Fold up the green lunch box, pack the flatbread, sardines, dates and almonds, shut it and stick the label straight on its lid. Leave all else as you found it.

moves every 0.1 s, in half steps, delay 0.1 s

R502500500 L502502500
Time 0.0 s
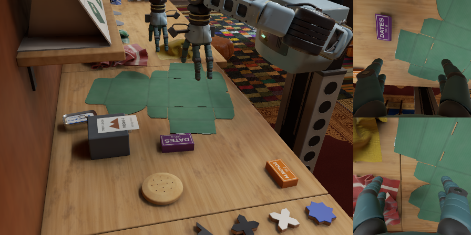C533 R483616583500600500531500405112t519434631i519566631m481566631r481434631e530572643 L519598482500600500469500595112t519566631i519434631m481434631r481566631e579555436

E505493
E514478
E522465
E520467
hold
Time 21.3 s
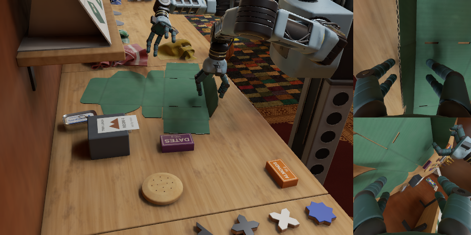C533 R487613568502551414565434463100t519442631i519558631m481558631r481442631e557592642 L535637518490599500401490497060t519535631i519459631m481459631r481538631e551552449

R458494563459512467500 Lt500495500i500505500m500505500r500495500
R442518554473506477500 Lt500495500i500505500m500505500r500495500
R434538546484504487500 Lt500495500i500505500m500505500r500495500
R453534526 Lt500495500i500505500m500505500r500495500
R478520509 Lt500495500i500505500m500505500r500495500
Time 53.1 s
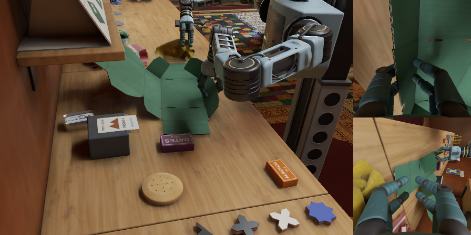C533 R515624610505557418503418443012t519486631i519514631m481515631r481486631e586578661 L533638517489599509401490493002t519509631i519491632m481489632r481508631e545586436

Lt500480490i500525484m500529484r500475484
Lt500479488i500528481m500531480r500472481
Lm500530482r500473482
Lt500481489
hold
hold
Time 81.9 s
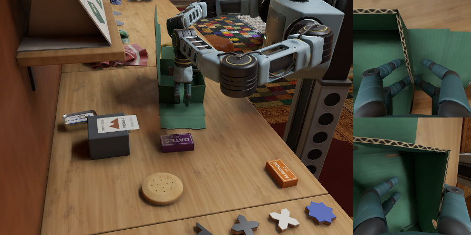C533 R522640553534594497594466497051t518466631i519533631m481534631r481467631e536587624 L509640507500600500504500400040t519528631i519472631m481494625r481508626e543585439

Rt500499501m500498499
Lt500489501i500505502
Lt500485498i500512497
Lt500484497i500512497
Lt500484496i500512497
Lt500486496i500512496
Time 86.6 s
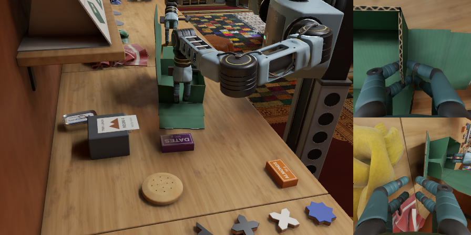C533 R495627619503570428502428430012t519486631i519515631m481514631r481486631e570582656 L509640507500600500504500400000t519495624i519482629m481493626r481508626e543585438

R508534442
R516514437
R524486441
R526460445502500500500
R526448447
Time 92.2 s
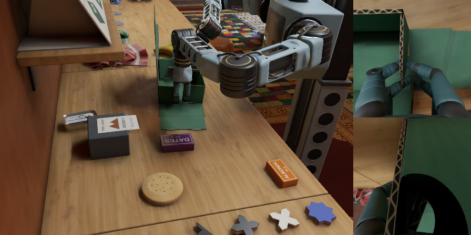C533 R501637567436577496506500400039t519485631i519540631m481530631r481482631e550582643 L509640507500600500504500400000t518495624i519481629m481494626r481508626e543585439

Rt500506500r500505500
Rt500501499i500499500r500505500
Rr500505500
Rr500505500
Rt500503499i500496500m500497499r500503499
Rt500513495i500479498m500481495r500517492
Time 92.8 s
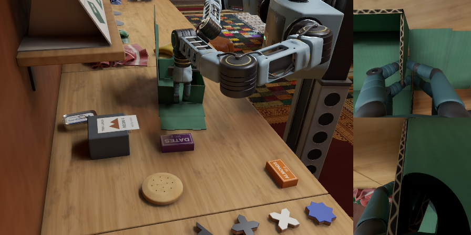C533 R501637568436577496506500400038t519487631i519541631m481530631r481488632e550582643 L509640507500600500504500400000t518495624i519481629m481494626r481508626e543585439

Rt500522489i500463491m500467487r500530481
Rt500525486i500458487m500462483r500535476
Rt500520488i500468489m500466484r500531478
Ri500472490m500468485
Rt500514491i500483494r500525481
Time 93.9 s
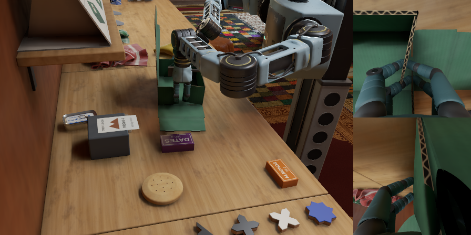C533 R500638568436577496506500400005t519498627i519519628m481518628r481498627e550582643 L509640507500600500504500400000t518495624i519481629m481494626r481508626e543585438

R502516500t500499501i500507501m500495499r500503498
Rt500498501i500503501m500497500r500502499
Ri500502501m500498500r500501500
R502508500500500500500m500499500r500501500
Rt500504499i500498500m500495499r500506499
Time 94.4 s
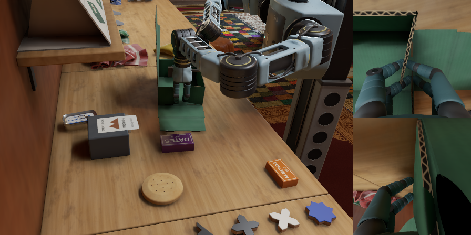C533 R501639568436577496506500400014t519496628i519526630m481519629r481497627e550583643 L509641507500600500504500400000t518495624i519481629m481494626r481508626e543585439

Rr500506499
R500506500t500504500
Rt500502500
Rt500506498i500494499m500489497r500510495 Lt500501500i500511497m500506497r500493497
Rt500513492i500481493m500477490r500521486 Lt500501500i500503499m500501499r500498499
Rt500519487i500471487m500467483r500529478 Lt500501500i500498500m500498500r500502500
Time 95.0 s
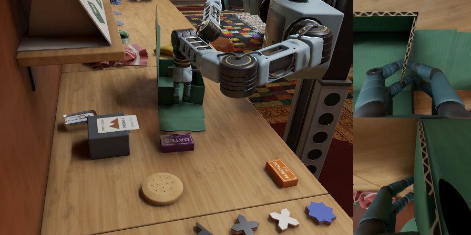C533 R501640568436577496507500400009t519498629i519524630m481519629r481498629e550583644 L509641507500600500504500400000t518495624i519481629m481494626r481508626e543585439

Ri500475488m500467482 Lt500501499i500495500m500497500r500503500
Rt500517489i500476489 Lt500508501i500492501m500493501r500507501
Rm500467482 Lt500525505i500484502m500482504r500518504
Lt500526505i500489502m500485504r500517504
Lt501519504i500495501m500489504
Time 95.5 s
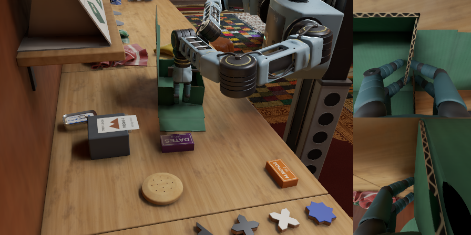C533 R500640568436577496507500400003t519500628i519519628m481518629r481499628e550583644 L509641507500600500504500400016t518506627i519474630m481486627r481515627e543585439

Li500503500r500503501
Li500506500m500498501r500500501
Lm500499501
Lt500501500m500499500
hold
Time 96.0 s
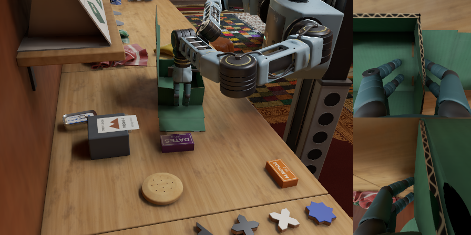C533 R500640568436577496507500400003t519500628i519519628m481518629r481499628e550583644 L509641507500600500504500400037t519525631i519472631m481475631r481526631e543585439

hold
L500488500
L500448500
L502412494504500500500
L507394474514500500500
L514404448528500501500
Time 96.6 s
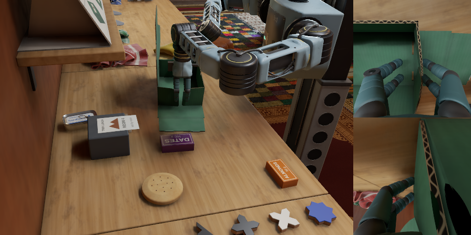C533 R500640568436577496507500400003t519500628i519519628m481518629r481499628e550583644 L509633507500600501504501400036t519526631i519473631m481474631r481526631e543582438

L523428415544500502500
L528452389560500502500
L533468373568500502500
L533478369572498503500
L533488367572498503500
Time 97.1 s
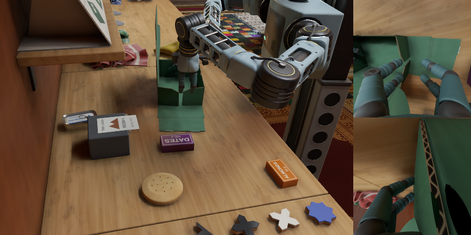C533 R500640568436577495507500400003t519500628i519519628m481518629r481499628e550583644 L513618490499594534504534406036t519526631i519474631m481474631r481526631e565581417

L533498367570498504500
L533508367570498504500
L528514381562498504500
L519510421542498503500
Ri500477490m500467481r500528478 L509506462520500503500
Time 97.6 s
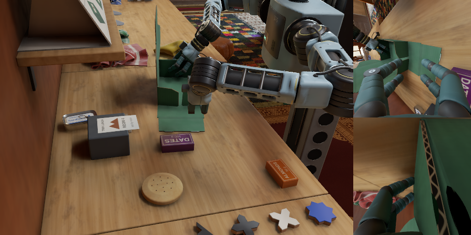C533 R501640568436576496507500400003t519500628i519519628m481518629r481499628e550583644 L520617463497564576504576436036t519526631i519474631m481474631r481526631e597577407

hold
hold
hold
R502504504494500500500 L498528498t500498500i500502500m500502500r500498500
R502506506488500500500 L496550494t500489500i500511500m500511500r500489500
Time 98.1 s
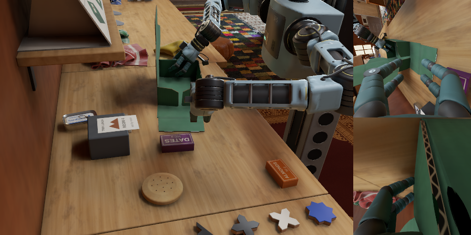C533 R501640568436576496507500400003t519500628i519519629m481518629r481499628e550583643 L521617458496557582503582443036t519526631i519474631m481474631r481526631e599576406

R502506508480502499500 L496548494i500511500r500489500
R502506510474502499500 L500528498t500497499i500505499m500505499r500494499
R502506512470502499500 Lt500489496i500518493m500518493r500482493
R502508512466500499500 L502504502t500497499i500505498m500505498r500494498
R500508512466500497500 Lt500488496i500518493m500517493r500483493
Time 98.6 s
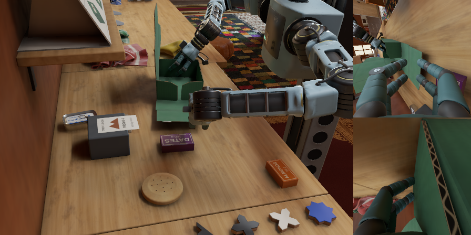C533 R501640569436575485506486401003t519500628i519519629m481519629r481500628e557583649 L520624457496557582503582443016t519516630i519485630m481485630r481514630e597577407

R500508510468500497500 L500502504t500503503i500495504m500495504r500506504
R500506508478500499500 L499506522t500497500i500506499m500506499r500494499
R502506506488500500500 L498512544t500505503i500491505m500493504r500508504
L498516558m500494502r500506502
Rt500515490m500466480 L498514562
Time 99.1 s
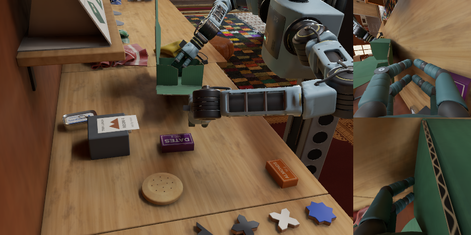C533 R500641570436571471507467406003t519500628i519519629m481519629r481500628e565584654 L520625461496558582503582443002t519510630i519493628m481492629r481507629e597578407

R502504500502500498500 L498498548i500496501
R502504500504500498500 L501480532
R502502498510500500500 L501472522
R502502496516500501500e473494485 L501472516
R502500494520500501500 L501480516m500499501
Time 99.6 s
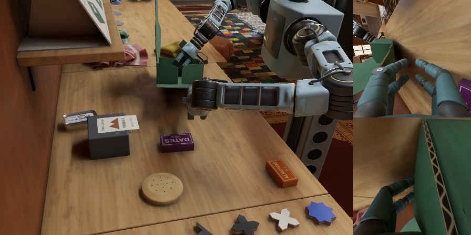C533 R500641570437572472506469405003t519500627i519519629m481518629r481500628e565584654 L520623470496558582503582442012t519514631i519485631m481486631r481514631e595578407

R502500492524500501500 L499488516
R502500492528500501500 L499494520
R500500490532500501500 L499494526
R500500490532500501500 L501494538498502500500
R500502490532500501500 L500494552492502500500m500499500
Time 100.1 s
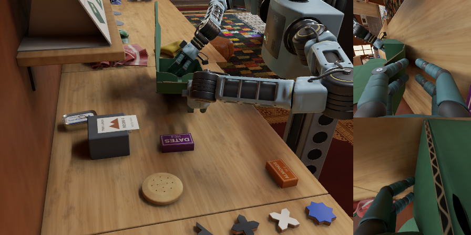C533 R501640569436575484507485401003t519501627i519520629m481518629r481499628e557583649 L519620474496558582503582442012t519514631i519486631m481486631r481514631e594578407

R502502494524502501500 L498488570484500499500
R502504498516502501500 L497482582478500501500e454506506
R502504500 L498482564
L501490536490500502500
hold
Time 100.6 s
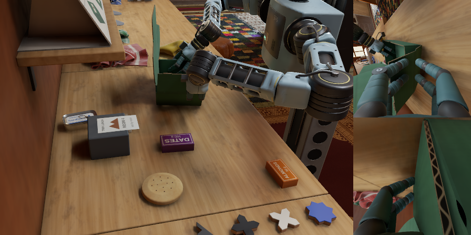C533 R501640567436576496507500400003t519500627i519520629m481518629r481499628e550583643 L519617487497566575502575434012t519514631i519486631m481485631r481514631e587580408

Rt500514491r500528477
Li500499500
hold
hold
L474508513498500498500t500506500i500493500m500494500r500506500
L447514528494502498500t500518500i500478500m500480499r500518500
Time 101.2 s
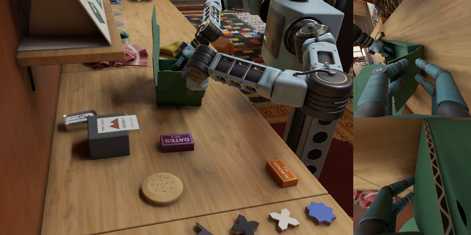C533 R501640567436576496506501400003t519500627i519520629m481518629r481499628e550583643 L519617489497567574502574433012t519514631i519486631m481486631r481514631e586580408

L431516540492502500500t500521500i500471499m500475499r500521500
L432516548492502500500i500472498m500483500
L454512558494502502500i500479497m500493500
L476508569494500502500
L491508572484500501500i500494499
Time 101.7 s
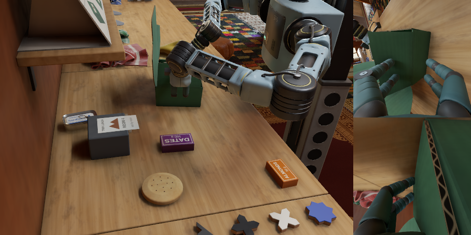C533 R501640568435576497506501400003t519500627i519520629m481518629r481499628e550583643 L506620498499570571502571430063t519535631i519456629m481464631r481535631e570584414

L498510566470500499500i500498500
L500514552454500498500i500505502
L501518538442500500500i500510502
Rt500513492 L501524528436498500500i500511502m500497501
L501532520436498500500m500497501e430462568
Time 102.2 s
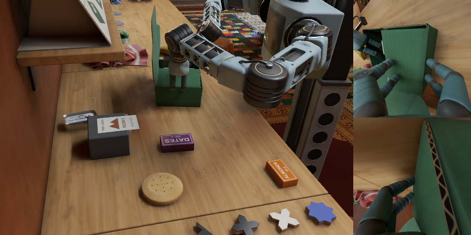C533 R501640568435576497506501400003t519500627i519520629m481518629r481499628e550583643 L505623509500587549502549413062t519536631i519458630m481466631r481536631e556583423

L502546512444500500500m500497501
L500558504452500504500
L498554494461498519500t499499500m500498500r500499500
L497542486465496537500
L497526482470494549500
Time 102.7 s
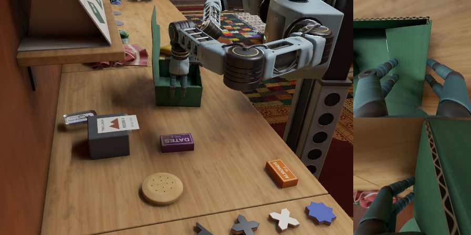C533 R501640568436576496506501400003t519500627i519520629m481518629r481499628e550583643 L505632510494599514502514401056t519536631i519464631m481463632r481536631e545578435

L495518484474494553500m500501500
L496510490483496539500i500502500
Lt501500500
L500504498496500508500i500504500
hold
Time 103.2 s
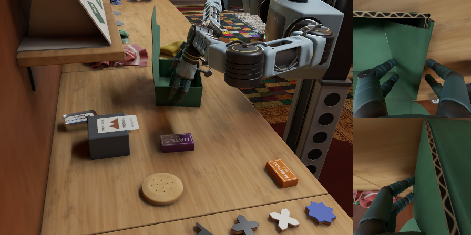C533 R501640568435576496506501400003t519500627i519520629m481518629r481499628e550583643 L503635507466594500503500400058t518536631i519462631m481463632r481536631e545577435

Rm500466479r500529476
Li500505501
hold
L500506500500500506500t500495500i500501500m500505499r500495500e504522494
L500508498499500520500i500499500e512562488
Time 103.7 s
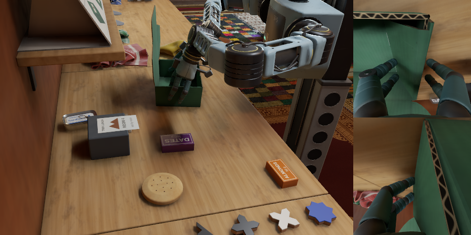C533 R501640568435576496506501400003t519500627i519520629m481518629r481499628e550583643 L503635507466594499502500400056t519536631i519463631m481463632r481536631e545577435

L498512496499500530500t500495500m500505500r500495500e520588487
L498514494499500538500t500495500m500505500r500495500e528598487
L498514494499500540500t500495500m500505500r500495500e532590489
L498514494499500540500t500495500i500501500m500505500r500495500e534580491
L500510494499500534500t500495500i500500499m500505500r500495500e530558493
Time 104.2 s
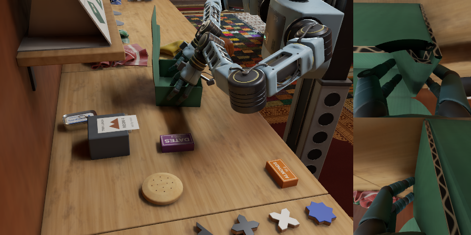C533 R501640568436576496506501400003t519500627i519520629m481518629r481499628e550583643 L503637507446584499502500400051t519527631i519460631m481471631r481528631e549592433

L500506494t500495500i500501500m500505500r500495500e520534493
Rt500512493 Lt500495500i500501500m500499500r500495500
Lt500495500i500501500m500499500r500495500
Lt500495500i500501500m500500499r500495500
Lt500495500i500501500m500501500r500495500
